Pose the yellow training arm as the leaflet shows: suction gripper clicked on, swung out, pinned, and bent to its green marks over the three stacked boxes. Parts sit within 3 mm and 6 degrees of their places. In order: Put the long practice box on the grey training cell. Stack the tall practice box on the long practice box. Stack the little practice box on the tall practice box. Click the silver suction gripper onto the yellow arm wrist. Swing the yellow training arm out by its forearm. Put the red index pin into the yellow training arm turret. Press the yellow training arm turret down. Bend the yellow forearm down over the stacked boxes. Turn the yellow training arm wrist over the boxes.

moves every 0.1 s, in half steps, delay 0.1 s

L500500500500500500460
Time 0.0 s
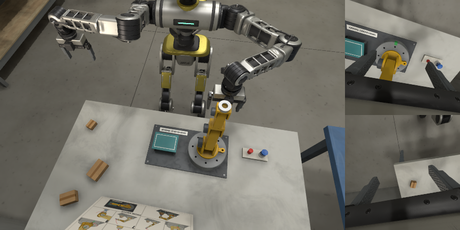C561 R389678426500600500599500488110e458621407 L550682357500600500599500488110e608639398

R501496506506500501500 L506500499500494502460
R500488514518498501500 L516500499503482508460
R502478522529496501500 L524500500504472511480
R503474528535494500500 L530500497506468513500
R504470532537496502500 L530500497506466513500
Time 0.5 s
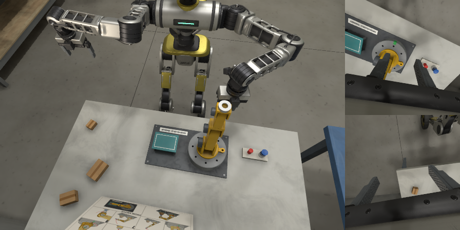C561 R389674430499598518600503491110e460624406 L555682356493600502600507506054e613641401

R501468530539496501500 L532500496506464513500
R503464528539496501500 L532500498507464515500
R503462528539498503500 L532500496505464515500
R504458526539500505500 L532500496504464513500
R504454524539500505500 L532498496506464513500
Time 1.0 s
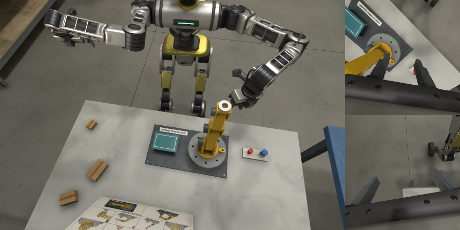C561 R390664438495586551600509495110e463632403 L563682356479598502590519539054e621644408

R506452521539500503500e507522495 L530498495507464515500
R507450519539500505500e510518496 L532500495507466515500
R509446517539502505500 L532500494506466513500
R511442514539504505500 L532498496506464513500
R515440514539504505500 L532498494504464513500
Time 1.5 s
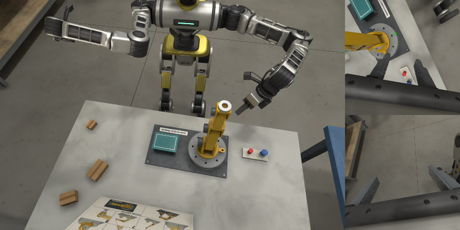C561 R392650443492562578599515498110e465638402 L572682354466594499570526567054e628646414

R518438511540504507500 L532500495504464513500
R521436506538506508500 L533500494507464515500
R525434504538508508500e504520497 L533498494507464515500
R531432503538510506500e508518499 L533498494504464513500
R536428500538512506500e506516499 L533498494504466513500
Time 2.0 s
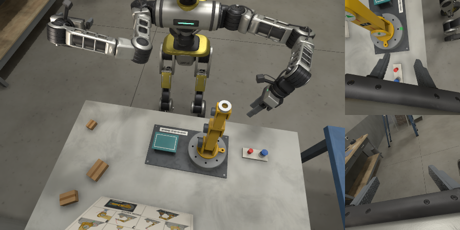C561 R398632445495531595598522499110e467644401 L581681353455589490540530587054e634648423

R544426498538516506500e504514499 L533500494507466515500
R552426497536518506500e506522499 L533498492507464515500
R564426495531522505500e498538498 L533498492506464513500
R574426491529524505500e484554499 L533498494506464513500
R587432487525530506500e476560500 L533502494506464513500
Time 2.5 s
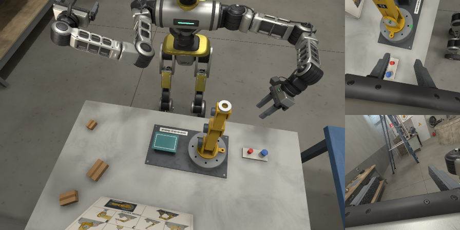C561 R413612443511501599595529489110e466652401 L589681351449584479506528596054e638649430

R599440483521534506500e472558503 L533498494504464513500
R606454479515536505500e464552504 L535500494504464513500
R611466474509538507500e467544506 L535498492505466515500
R611484471504538510500e469540507 L535498492507466515500
R606502465498538513500e471532507 L535498494506464513500
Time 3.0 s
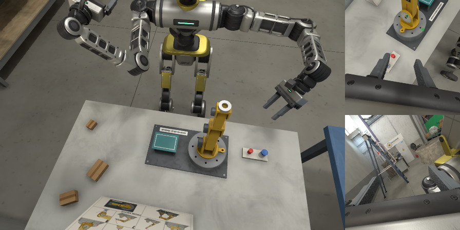C561 R442601438542491590586537464110e459664402 L599680349447578466471521593054e642650438

R596518459494538513500e459530509 L535498494506464513500
R585530455490538514500e446534514 L537500493506464513500
R572542449488536514500e438536519 L537500491504464513500
R559550445487534517500e439530521 L535500492504464513500
R547558441485534519500e428526527 L537498493507464515500
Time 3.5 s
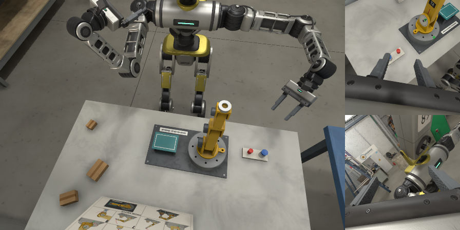C561 R464610425569506573564543436110e446673406 L609680348451574453440511579054e644650445

R534564437485534519500e411522536 L537498493507464515500
R517568436485532519500e398514546 L533498494504468513500
R505572434485530521500e401504550 L528500495504472510500
R494576432486530523500e406494553 L520500497503482506500
R484578430486530523500e420490551 L510500498501492504500
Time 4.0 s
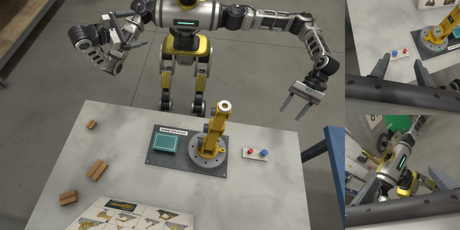C561 R468629408582528549535542416110e422676417 L617680346457571444420500561054e644650449

R472576430486530523500e433488548
R464578431486530525500e443486544 L500500500500500500500
R456578433486530527500e442478549
R449578432488528526500e444472550
R442578433488528526500e448464550
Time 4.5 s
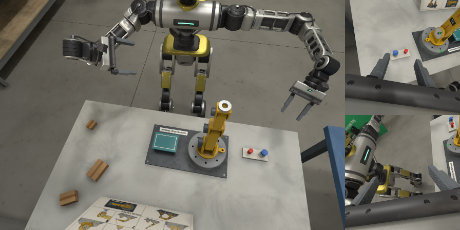C561 R459650390583551522503536407110e406671429 L617680346457571443420500560054e644650449

R438578434489526528500e455462546
R432576437489526528500e466464536
R428576435489526528500e480480524
R426574436487526531500
R424572436487524531500
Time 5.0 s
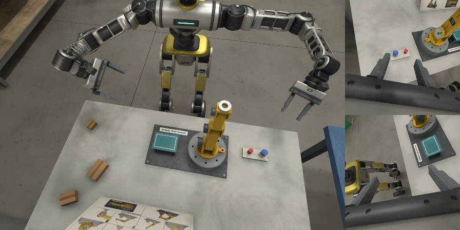C561 R440671372569572498473523407110e398664437 L617680346457571443420500560054e644650449

R424570436487522531500
R426568436485520531500
R435556444487516529500
R450542456488512522500
R471524471492508514500
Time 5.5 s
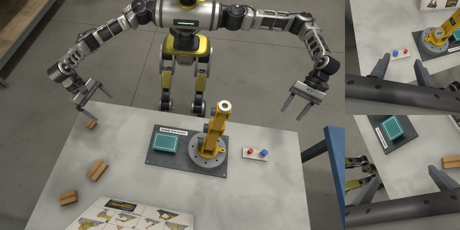C561 R422687357547586479455503411110e399665437 L617680346457571443420500560054e644650449

R489510486497504507500
hold
R502498500
hold
hold
R500502500 L500502500
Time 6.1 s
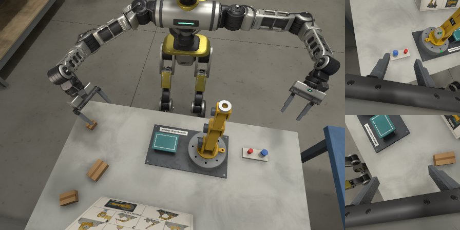C561 R421688356544587477453500412110e399665436 L617680346457571443420500560054e644650449

R500508500e498510502 L500510500e500510500
R500522500e498524502 L500522500e500524500
R500536500e500538500 L500536500e500538500
R500548500e500546502 L500548500e500544500
R500558500e499550504 L500558500e500546502
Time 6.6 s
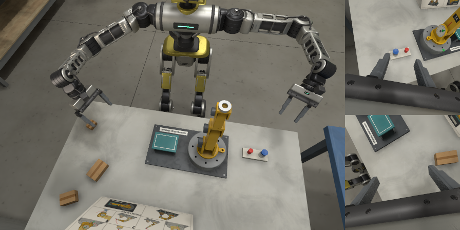C561 R421695356544587477453500412110e399672436 L617687346457571443420500560054e644657449

R500552500e498548502 L500552500e500544500
R500544500e500544500 L500544500e500544500
R502542500e500544500 L500542500e500544500
R500544500e500544500 L500544500e500544500
R500542500e500544500 L500542500e500544500
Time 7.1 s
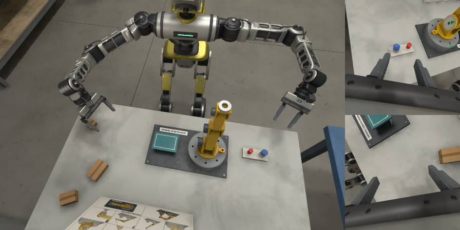C561 R421708356544587477453500412110e399684436 L617700346457571443420500560054e644669449

R500542500e500544500 L500544500e500544500
R500542500e500544500 L500544500e500544500
R500536500e500540500 L500534500e500542498
R500520500e500528498 L500518500e500532498
R500506500
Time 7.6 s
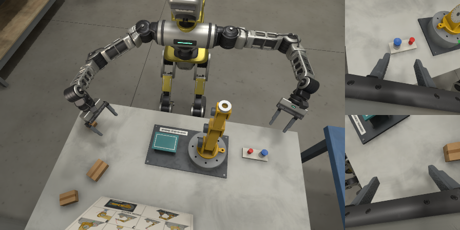C561 R421718356544587477453500412110e399694436 L617710346457571443420500560054e644680449

hold
hold
hold
hold
B503500500
L500502500 B512500498
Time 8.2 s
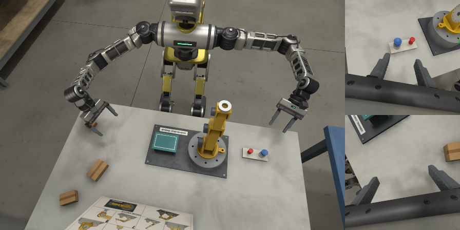C561 R421718356544587477453500412110e399694436 L617710346457571443420500560054e644680449

B526500496
B540500493
B551500492
B558499490
B562499490
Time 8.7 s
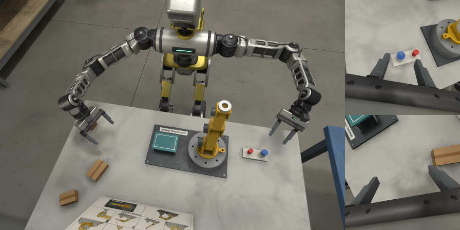C561 R416717339543587476452500413110e395694417 L612710326456570444421500562054e641680424

B562499490
B558500491
B550500492
B539500493
B527500495
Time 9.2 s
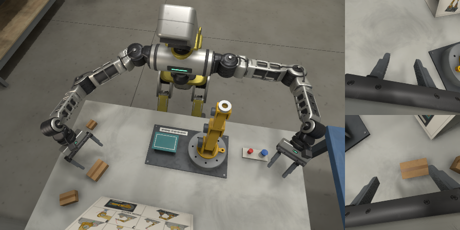C561 R407718313543587475449500414110e389694393 L602710292454571446423500564054e635680392

B513500498
hold
hold
hold
hold
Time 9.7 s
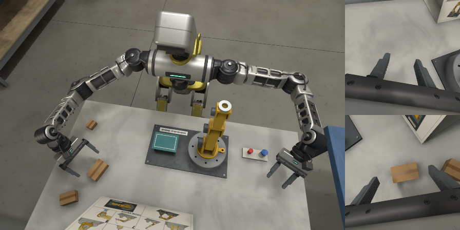C561 R405717309543587474448500415110e388694390 L601710287454571446424500565054e634680388

hold
R502520500
R504544499
R504566499
R503576497
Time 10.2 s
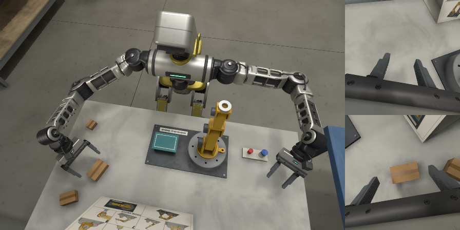C561 R406724308543587474448500414110e388698392 L601710287454571446424500565054e634680388

R507576494
R511568493
R513554493
R509542496
R505524497
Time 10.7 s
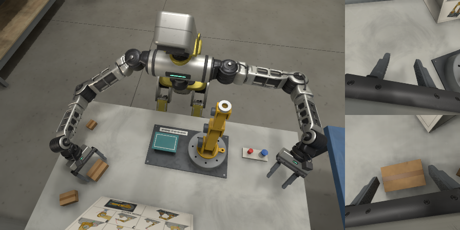C561 R408741307543587474448500414110e390704392 L601710287454571446424500565054e634680388

hold
hold
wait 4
R500500502
hold
hold
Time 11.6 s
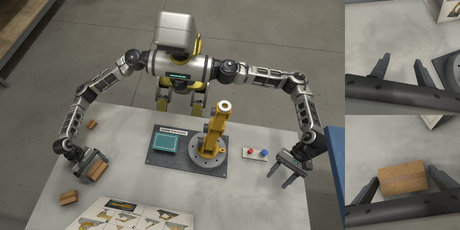C561 R409743307542587474448500415110e390704392 L601710287454571446424500565054e634680388

hold
R498500500500500500460
R498500500500500500460
R500500500500500500460
R500500500500500500490
R502484500500504500490
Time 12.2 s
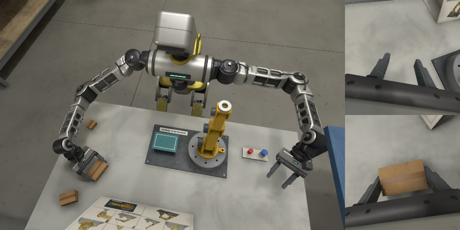C561 R409743307542587474448500415088e390704393 L601710287454571446424500565054e634680388

R504458499500510500490
R524442505500516500500
R559446515500522500500
R588458522500528500500
R597466526500534500500
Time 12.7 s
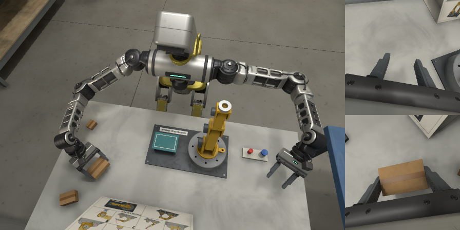C561 R417732309538587469437500423088e387701396 L601710287454571446424500565054e634680388

R595470529501538498500
R593474529501538498500
R593476529500538500500
R594476531500538500500
R592476532500538500500
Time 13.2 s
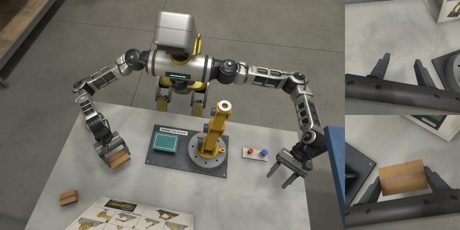C561 R442725317525587457414499448088e389702394 L601710287454571446424500565054e634680388

R590478534501538498500
R590480534501540498500
R589484536500540500500
R587488537500538500500e569492418
R587490539500538498500e569468420
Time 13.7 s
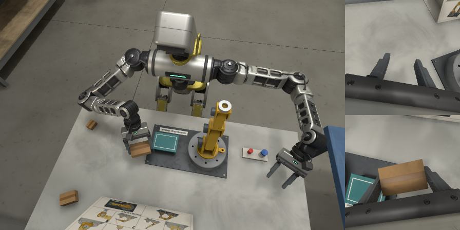C561 R466720326509587451402499481088e402702375 L601710287454571446424500565054e634680388

R590494540500538498500e575444418
R591500546500536500500e590436421
R575514540502532500500e580444440
R545530524500526498500e552466467
R517534510500516498500e524486488
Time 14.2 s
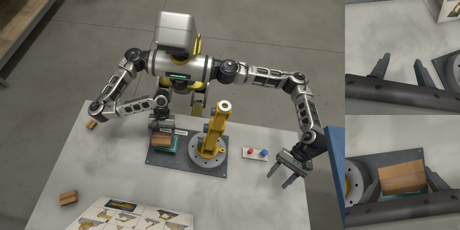C561 R487721337493586450401499513088e422689358 L601710287454571446424500565054e634680388

R505518503
hold
R500502500502500500500
hold
hold
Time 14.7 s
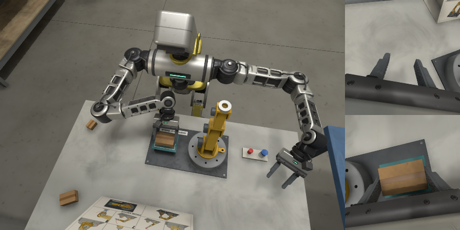C561 R488724338491587451402500518088e423689358 L600710287454571446424500565054e634679388

R500510500e500490500
R500522498500502500500e494480499
R498520499e498480500
R500512500e500488500
Re500494500
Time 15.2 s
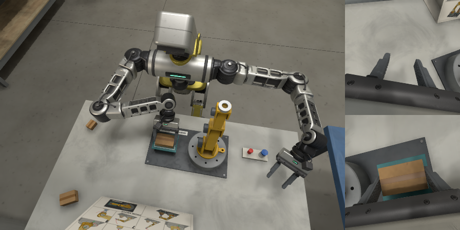C561 R488728337490587451402500519088e422685358 L601710287454571446424500565054e634679388

hold
hold
hold
R500504500500500500518
hold
hold
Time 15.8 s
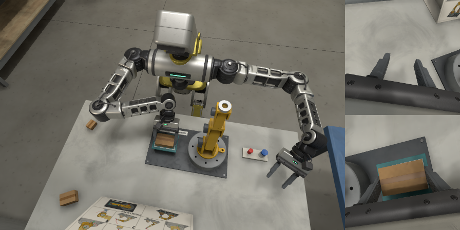C561 R488728338490587451402500519106e422685358 L601710287454571446424500565054e634679388

hold
R500482500e498474499
R500454500e500436500
R484438492498498500500e480416513
R458442477496494499500e448436533
